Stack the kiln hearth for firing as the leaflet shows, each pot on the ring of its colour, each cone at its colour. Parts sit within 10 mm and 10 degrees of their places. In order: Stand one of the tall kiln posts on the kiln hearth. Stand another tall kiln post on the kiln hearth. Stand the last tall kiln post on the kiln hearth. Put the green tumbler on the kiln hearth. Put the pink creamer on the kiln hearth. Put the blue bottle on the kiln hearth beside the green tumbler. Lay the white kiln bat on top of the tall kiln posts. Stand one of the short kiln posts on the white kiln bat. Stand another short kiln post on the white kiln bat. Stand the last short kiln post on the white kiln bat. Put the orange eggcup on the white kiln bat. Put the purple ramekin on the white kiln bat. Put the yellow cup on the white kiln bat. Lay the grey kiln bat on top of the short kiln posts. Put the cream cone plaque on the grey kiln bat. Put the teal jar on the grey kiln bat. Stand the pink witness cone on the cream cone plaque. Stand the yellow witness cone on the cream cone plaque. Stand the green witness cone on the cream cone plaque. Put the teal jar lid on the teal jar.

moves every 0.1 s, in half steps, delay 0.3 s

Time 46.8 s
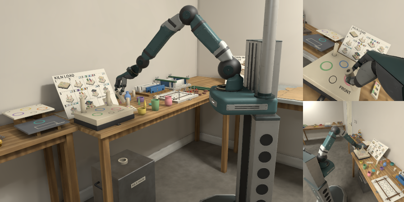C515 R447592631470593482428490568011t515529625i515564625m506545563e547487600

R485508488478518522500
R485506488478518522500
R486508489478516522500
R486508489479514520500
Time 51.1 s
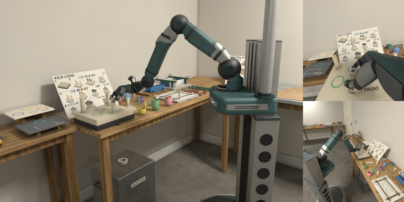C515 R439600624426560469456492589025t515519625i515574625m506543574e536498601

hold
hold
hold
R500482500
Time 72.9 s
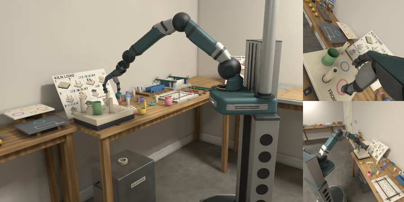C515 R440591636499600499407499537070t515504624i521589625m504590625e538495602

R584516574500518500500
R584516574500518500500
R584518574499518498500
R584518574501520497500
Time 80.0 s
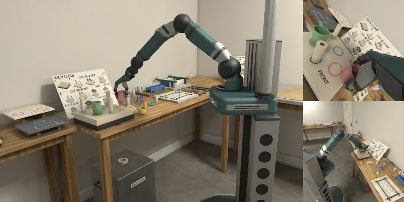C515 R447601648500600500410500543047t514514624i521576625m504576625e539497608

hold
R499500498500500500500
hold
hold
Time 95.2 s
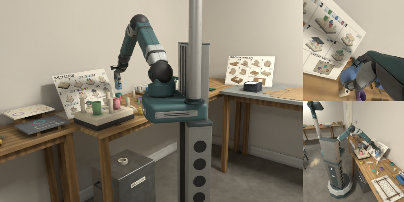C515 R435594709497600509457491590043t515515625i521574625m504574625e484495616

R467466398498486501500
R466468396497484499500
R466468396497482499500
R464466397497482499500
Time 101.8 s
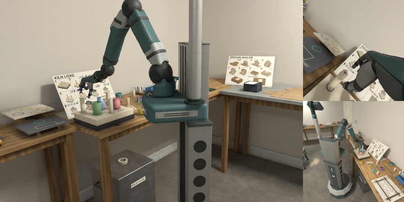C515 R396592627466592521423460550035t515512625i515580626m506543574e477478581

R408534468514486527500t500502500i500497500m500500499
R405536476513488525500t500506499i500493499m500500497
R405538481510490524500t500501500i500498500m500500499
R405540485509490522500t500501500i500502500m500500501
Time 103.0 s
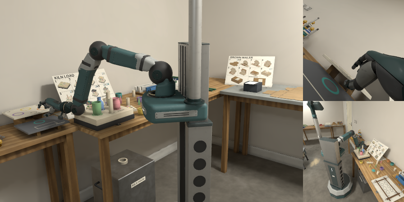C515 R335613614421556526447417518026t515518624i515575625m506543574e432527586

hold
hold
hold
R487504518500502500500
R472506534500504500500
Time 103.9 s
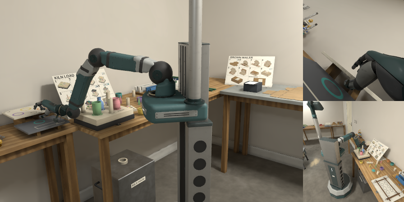C515 R328616619420553528450415518026t515518624i515575625m506543574e430536587

R482506522502502499500
R485502519500502500500
R491494513501502506500
R496484506503500510500
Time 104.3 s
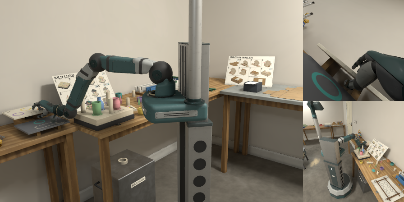C515 R323617625421553530450415518026t515518624i515575625m506543574e430542589

R498476501505500513500
R498470501505500515500
R498472501506500512500
R498474501506500512500
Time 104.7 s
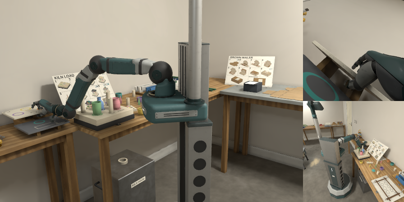C515 R321616627418549531455413517027t515517624i515575625m506543574e430545590

R498474501505500513500
R498476501504500512500t500502500
Rt500503500
R500494500
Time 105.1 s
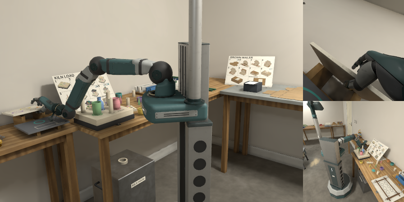C515 R320609628414538533464408513027t515517624i515575625m506543574e429547590

hold
Rt500505500
Rt500502500i500495500
Rt500501500
Ri500495500
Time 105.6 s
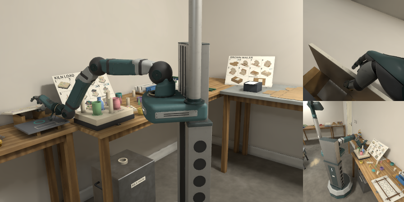C515 R320607628412534534468406512028t515516624i515575625m506543574e429547590

Rt500501500i500495500
Ri500495500
Ri499495500
Ri500495500
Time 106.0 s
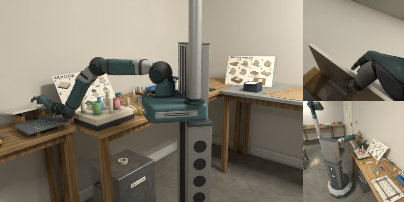C515 R320607628412534534468406512027t515515625i516570625m506543574e429547590

Ri500495500
Ri500494500
Ri500494500
Ri501494500
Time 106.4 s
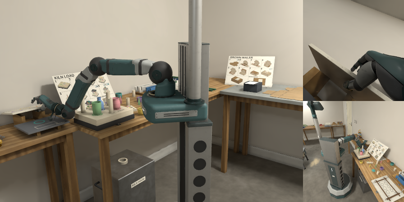C515 R320607628412534534468406512024t515515625i515564626m506543574e429548590

Ri501494500
Ri501494500
Ri501494500
Rt500512499i501492497m500500499
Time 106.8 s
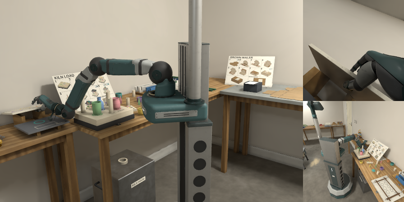C515 R320607628412534534468406512021t515515625i516557626m506543574e429548590

Rt501524496i503482491m500500497
Rt503535490i505475484
Rt503533489i504479484m500500497
Rt503534488i504478486m500500497
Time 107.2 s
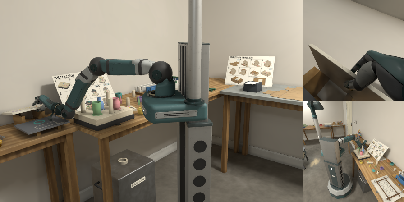C515 R320607628412534534468406512012t515518625i518547624m506543574e429548590

Ri505477486m500500497
Rm500500497
Ri505476485m500500497
Rm500500497
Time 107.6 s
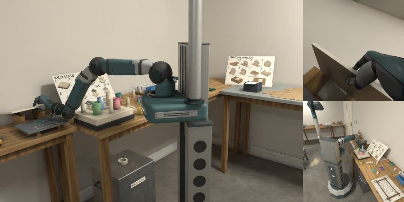C515 R320607628412534533468406512004t515524624i518543622m506543570e429547590

hold
Ri505476484m500500497
R501496497
hold
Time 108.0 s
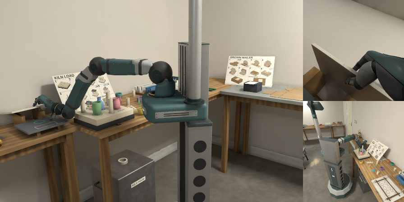C515 R320607628412534533468406512004t515524624i518542622m506543566e429547590

Rm500501499
hold
hold
R503482496503500505500
R505470497504500512500
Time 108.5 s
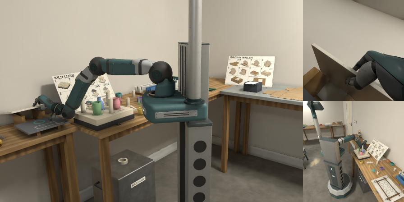C515 R320607628412534533468406512005t515524624i518542622m506544563e429547590

R507464496505500513500
R507460496506500512500
R506456495507500514500
R504458494506500517500t503536487i504479486m500499499
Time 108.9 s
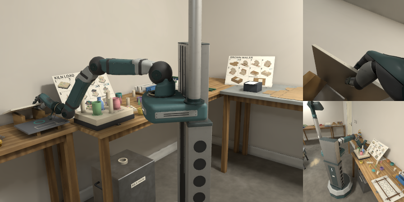C515 R321603628411529534473404511005t515523624i518542622m506545563e429547590

R503456492507498519500
R503452492508498521500
R504450491507498523500
R502450490506498521500
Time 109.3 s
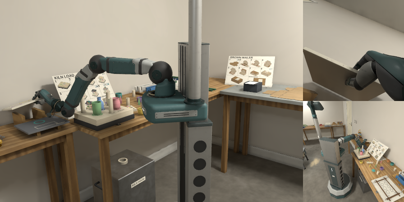C515 R321595627408519535482402506006t514522624i519540622m506546563e430545590

R502456490507498519500
R503462492506500517500
R503476496505500513500
hold
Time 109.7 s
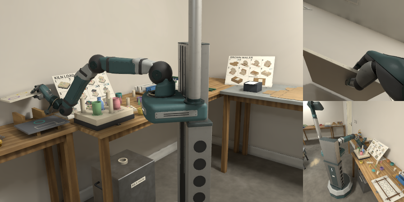C515 R321584625406505534495400502006t514522624i519540622m506546563e429544589

R502496499502500504500
Rt506536487
hold
hold
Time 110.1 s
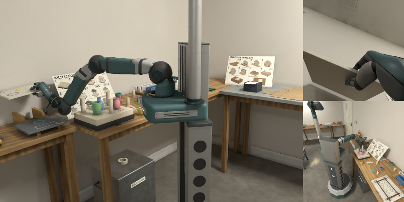C515 R321581624406499534501400500006t513522624i519540622m506546563e429545589

R502496499501500506500
R504492500
R519472502
R537450502502502504500
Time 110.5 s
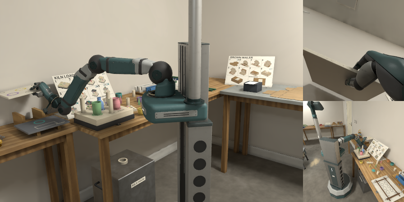C515 R321581624406499534501400499006t514522624i519540622m506546563e429544589

R547438501i504481487
R547436501502502504500
R548436502502502504500
R548434502502504504500
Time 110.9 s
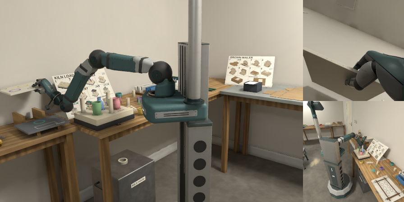C515 R327574624406499535501400499006t514522624i519540621m506546563e430538589

R548434502
R547436501500502504500
R540448500502502504500
R530460501502502504500
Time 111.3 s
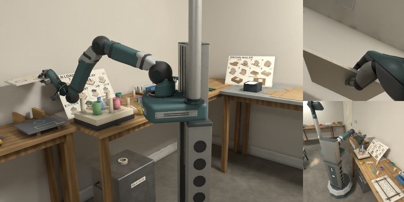C515 R337561624407499537501400499006t514522624i519540621m506546563e436521589

R514478502
R505490502
hold
hold
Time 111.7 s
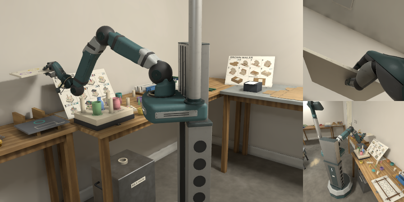C515 R345551624408499538501400499006t514522624i519540621m506546563e442509588

hold
Rt507536487i504481488
hold
R503496501
hold
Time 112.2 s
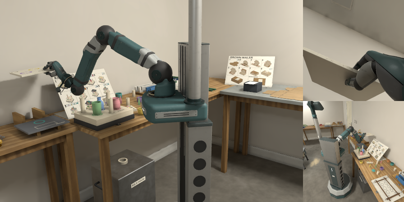C515 R345551624408499538501400499006t514522624i519540621m506546563e442508588

hold
hold
B498500500
B492500501
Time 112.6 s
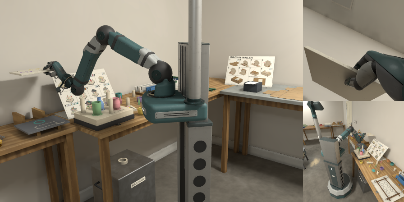C515 R345551624408499538501400499007t515522624i519541622m506546564e442508588

B483500502
B473500502
B464500503
B457500504
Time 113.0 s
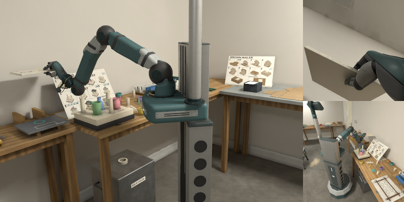C515 R346552624408499538501400499007t515522624i519541622m506546564e444509588

B450500505
B444500505
B439500506
B436499506
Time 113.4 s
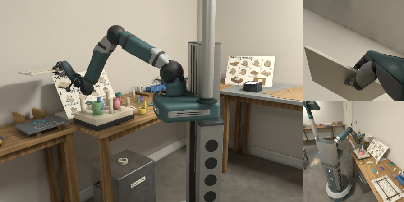C515 R360552625407499538501400499007t515522624i519541622m506546564e458509589

B433499506
B431500505
B432500504
B433500506
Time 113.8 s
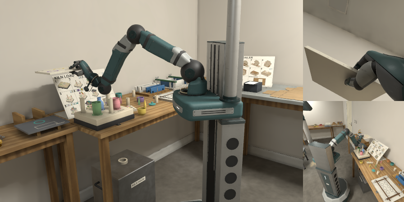C515 R385551625407499536501400500007t515522624i519541622m506546564e484509591

R500496500502500504500 B436499507
B439499506
R502496499 B444500504
B450500502
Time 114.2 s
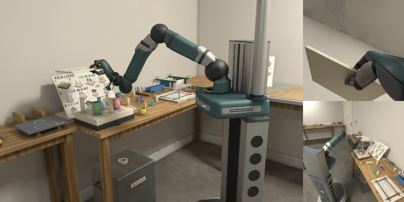C515 R415551626406499535501400500007t515522624i519541622m506546564e513508594

B456500504
Ri504482488 B465500504
B473500503
B482500502
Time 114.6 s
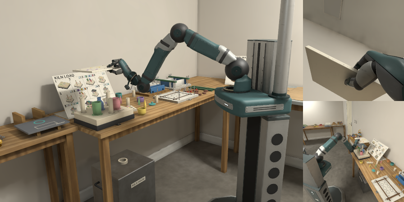C515 R439551627406498533501400499007t515522624i519541622m506546564e538509596

B491500501
hold
hold
hold
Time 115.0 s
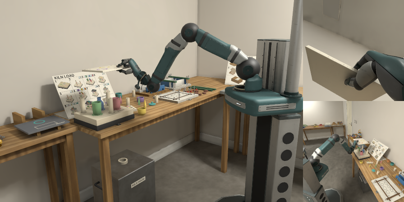C515 R451551628405498532501400499007t515522624i519541621m506546564e550509598

hold
hold
hold
R490526503
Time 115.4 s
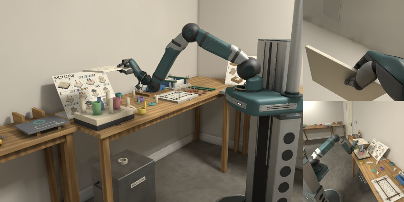C515 R451552628405499532501400499007t515522624i519541622m506546564e551509598

R480554505
R474570506503500505500
R474570506
R477572507
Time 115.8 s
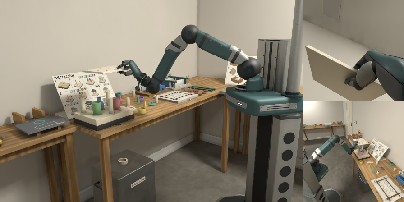C515 R449556628405498532501400499006t515522624i518541622m506546563e549511598

R477572507500500504500
R474572506501500506500
R476568505
R480556505502500504500
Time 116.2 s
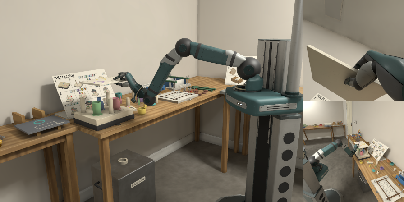C515 R443572630405497532503400498006t516522624i518541622m506546563e542527600

R487540505t504536486i504482489
R495520503
hold
hold
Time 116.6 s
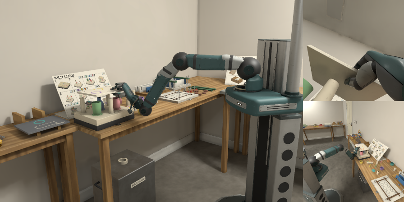C515 R438587631405496532504400498007t516522624i518541622m506546564e538545601

hold
hold
hold
hold
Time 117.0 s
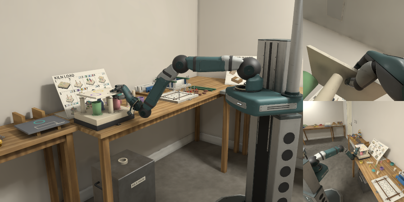C515 R437589631405496532504400498006t515522624i518541622m506546563e538549601

R502502499504502504500
R503510496
R503512496504502503500
R502508499
R502506499
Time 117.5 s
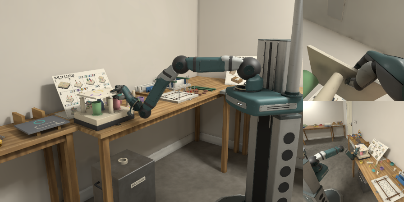C515 R437590631406495533504400497006t515522624i518541622m506546563e538550601

R502504499
R502500499
hold
hold
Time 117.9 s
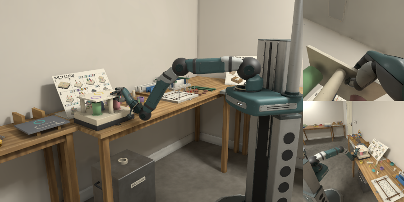C515 R437593631406495533504400496007t515522624i518541622m506546563e538553601

Rt499491500i498512504m500500499
Rt498483500i499508502m500500501
Ri500508502m500501500
R501504502499500498500t498488500i500508502m500500501
Rt499495500i501508502
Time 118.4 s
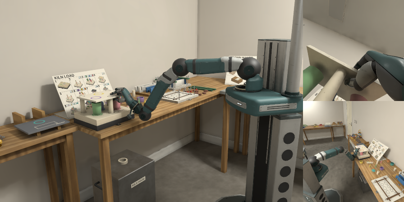C515 R437593631406494533504400496012t515518624i518544623m506546563e538553601

Rt500502500i501508501
Rt501506500i502508501m500500499
Ri502508500
Ri502508500
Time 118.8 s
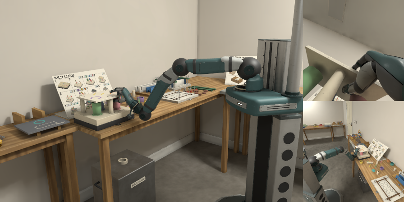C515 R437593631406495533504400496031t513504624i518555625m506546564e538553601

Rt500502500i501508499
Ri501509500
Ri500509500
hold
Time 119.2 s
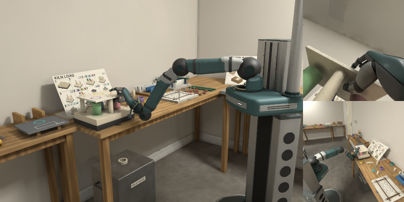C515 R437593631406495533504400496030t514510624i521564625m506546563e538553601

hold
R499500498
hold
R500502500
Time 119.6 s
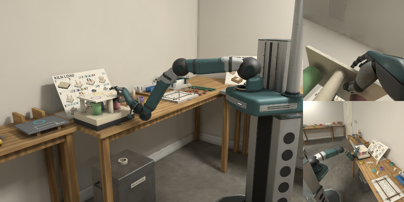C515 R437593631406495533504400496034t514511624i521574625m506546563e538553601

hold
hold
hold
R510500497499500494500
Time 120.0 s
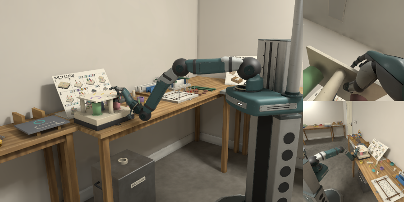C515 R437593631406495533504400496035t514511624i521574625m506546563e538554601

R525500492496500488500
R552500483495500487500
R573498476496500488500
R571498477497500490500
R556498483498500492500
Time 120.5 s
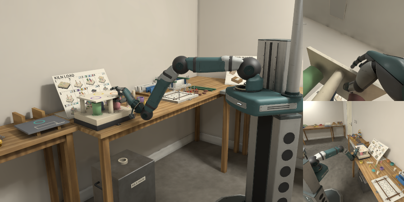C515 R440594630406499533500400497035t514511624i521574625m506546563e538549601

R533500490
hold
R500500500500500500500
hold
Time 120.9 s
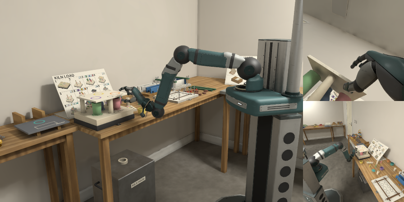C515 R455594625406508534491400500035t514511624i521574625m506546563e540536601

R502500499499500498500t501503500i495503500m500497511
R513502487496498488500t502504500i495504500m500498509
R525502474491496478500t501504500i496504500
R534502465489496470500i498502500m500500504
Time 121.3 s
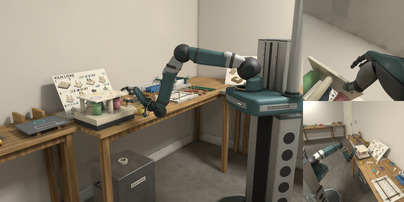C515 R456594625406509534491400500035t514511624i521574625m506546563e540535601

R537504461489496465500
R537504459488494463500
R537504459488494463500
R537506459488494463500
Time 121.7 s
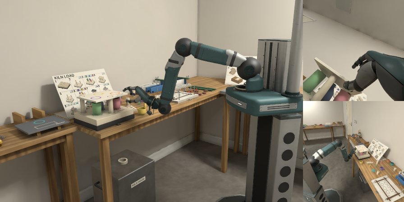C515 R461595620408524531476403505032t515515624i516578625m506544573e542525598

R536506460490494462500
R537506461490494462500
R537506461490494462500
R536506460490494462500
